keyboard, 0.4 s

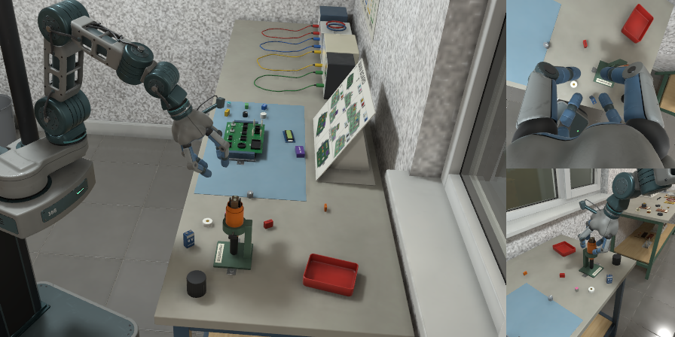R -74 827 1259, 48 88 -4, -42 18 -89, 53, tips 0 -36 157, 36 0 157, 0 36 157, -36 0 158. Camera 1059, 2 56 83, 100 -4 0

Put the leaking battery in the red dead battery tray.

> d46 r12 s70 i5 e9 l13 z2 index 1 0 0 middle 0 2 0 ring -2 0 0
